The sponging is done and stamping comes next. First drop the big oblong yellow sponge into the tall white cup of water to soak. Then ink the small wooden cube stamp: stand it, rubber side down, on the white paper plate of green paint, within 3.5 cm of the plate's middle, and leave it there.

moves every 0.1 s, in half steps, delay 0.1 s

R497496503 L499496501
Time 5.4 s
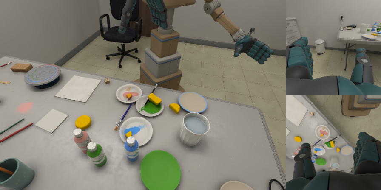C546 R501557415500600501588499547157t500404681i543593684m514593684r486593684l457593684e464434464 L684622460486509401401499514156t500597680i543407683m514407683r486407683l457407683e643578580

R496496501500496500500t500506500i500494500m500494500r500494500l500494500
R493496499499492499500t500511500i500489500m500489500r500489500l500489500
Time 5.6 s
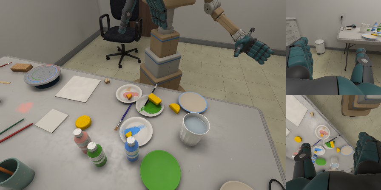C546 R501557415500600501588500548157t500405681i543592684m514592684r486592684l457592684e464434464 L684622460486509401401499514156t500597680i543407683m514407683r486407683l457407683e643578580

R493496499499492499500t500511500i500489500m500489500r500489500l500489500
Rt500510499i500489500m500489500r500489500l500489500
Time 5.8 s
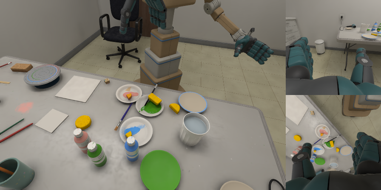C546 R500557414501600500586499550145t500413681i543583684m514583684r486583684l457583684e462435464 L684622460486509401401499514156t500597680i543407683m514407683r486407683l457407683e643578580

Rt500509499i500489500m500489500r500489500l500489500
Rt500510499i500489499m500489499r500489499l500489499
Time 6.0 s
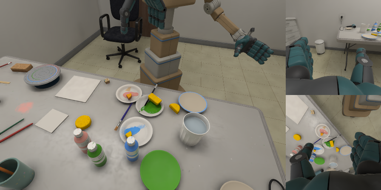C546 R500557414501600500586499551134t500418681i543577684m514577684r486577684l457577684e463435464 L684622460486509401401499514156t500597680i543407683m514407683r486407683l457407683e643578580

Rt500510499i500490499m500490499r500490499l500490499
R497496506t500510500i500489500m500489500r500489500l500489500
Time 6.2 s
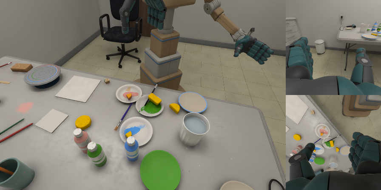C546 R500557414501600500586499551121t500423681i543570683m514570683r486570683l457570683e463435464 L684622460486509401401499514156t500597680i543407683m514407683r486407683l457407683e643578580

Rt500511500i500488500m500488500r500488500l500488500
Rt500511500i500488500m500488500r500488500l500488500
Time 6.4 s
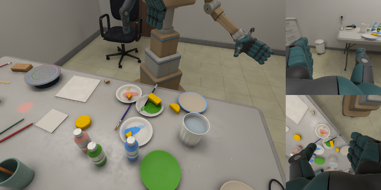C546 R500557414501600500586499551109t500429681i543564684m514564684r486564684l457564684e462435464 L684622460486509401401499514156t500597680i543407683m514407683r486407683l457407683e643578580

Rt500511500i500488500m500488500r500488500l500488500
R496496501499496499500t500511500i500488500m500488500r500488500l500488500
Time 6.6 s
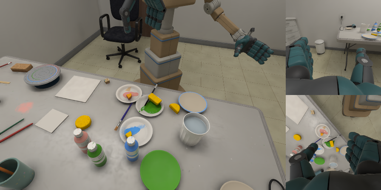C546 R500557414501600500586499551096t500434681i543556684m514556684r486556684l457556684e462435464 L684622460486509401401499514156t500597680i543407683m514407683r486407683l457407683e643578580

R493496499499492499500t500511500i500488500m500488500r500488500l500488500
R492496497499488499500t500511500i500488500m500488500r500488500l500488500
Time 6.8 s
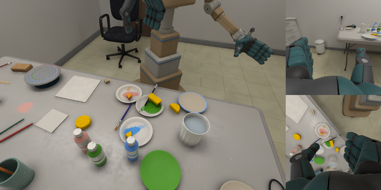C546 R500557414501600500585499553087t500439681i543551684m514551684r486551684l457551684e461435464 L684622460486509401401499514156t500597680i543407683m514407683r486407683l457407683e643578580

R490496493496482499500t500511500i500495500m500495500r500495500l500495500
R487496490494478497500t500511500i500495500m500495500r500495500l500495500
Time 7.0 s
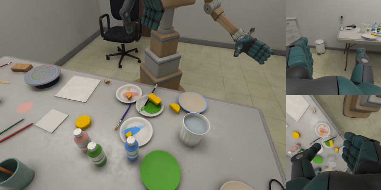C546 R499557412502600499581499559072t500446681i543544684m514544684r486544684l457544684e459437464 L684622460486509401401499514156t500597680i543407683m514407683r486407683l457407683e643578580

R483496489494474497500t500512500i500496500m500496500r500496500l500496500
R480496486494470497500t500503500i500497500m500497500r500497500l500497500
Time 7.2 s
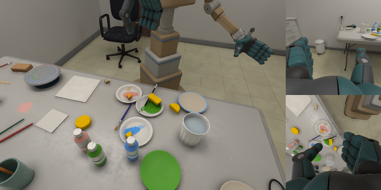C546 R497557411504600497575499567065t500451681i543542684m514542684r486542684l457542684e454439465 L684622460486509401401499514156t500597680i543407683m514407683r486407683l457407683e643578580

R479498484493468496500t500501500
R477498480492464497500t500504500i500499500m500499500r500499500l500499500
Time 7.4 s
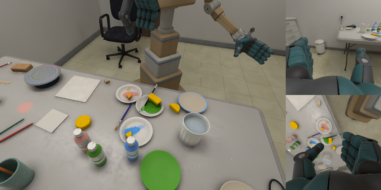C546 R495557408506600495566500575062t500453681i543541684m514541684r486541684l457541684e449443465 L684622460486509401401499514156t500597680i543407683m514407683r486407683l457407683e643578580

R476500479490460499500t500508498i500497499m500497499r500497499l500497499
R473504479489456500500t500501500i500499500m500499500r500499500l500499500
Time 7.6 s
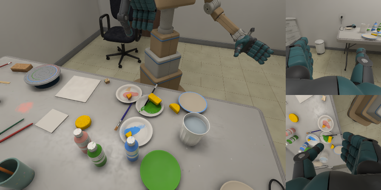C546 R493557405508599493553502585059t500455681i543540684m514540684r486540684l457540684e444447466 L684622460486509401401499514156t500597680i543407683m514407683r486407683l457407683e643578580

R472508477486454500500t500502500i500499500m500499500r500499500l500499500
R470510476486454500500
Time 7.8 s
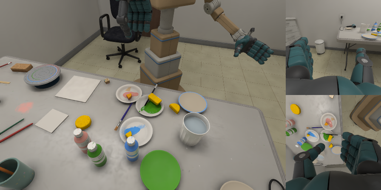C546 R491558403509599491541505591057t500457680i543539683m514539683r486539683l457539683e441450466 L684622460486509401401499514156t500597680i543407683m514407683r486407683l457407683e643578580

R469512474484452501500t500501500
R469516474482450504500
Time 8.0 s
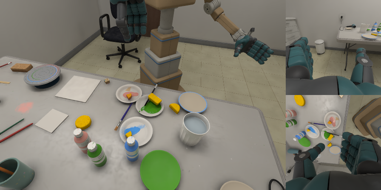C546 R487560398512598486519511597057t500457680i543539683m514539683r486539683l457539683e433460467 L684622460486509401401499514156t500597680i543407683m514407683r486407683l457407683e643578580

R470522476482448504500e455576508
R470526476480446506500e463580508
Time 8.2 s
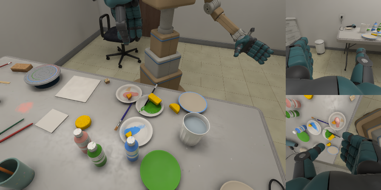C546 R484563395514597483499518598057t500457680i543539683m514539683r486539683l457539683e428469468 L684622460486509401401499514156t500597680i543407683m514407683r486407683l457407683e643578580

R472530477480446508500e466588508
R476536479480448511500
